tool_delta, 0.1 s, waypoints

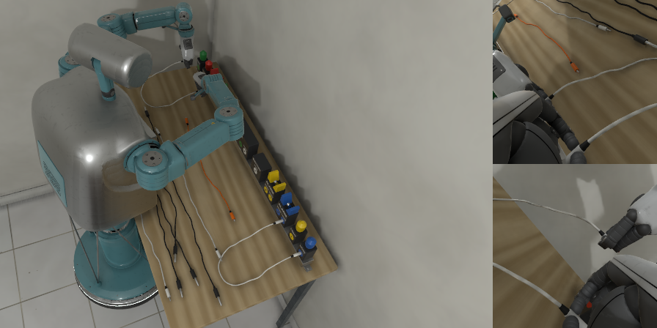R -60 1211 1275, 2 97 23, -42 -20 88, 0, tips 18 36 106, 19 55 108, 7 45 62. L -131 1150 1383, -8 93 37, -35 -37 86, 0, tips 18 -36 106, 19 -55 108, 7 -45 63. Base. Camera 1295, 9 80 60, 99 -11 0

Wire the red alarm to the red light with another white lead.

R490493536499500499501t501505498i501493495m500500501 L487487534500499501501t500496498i501505497m500500500 B500500500
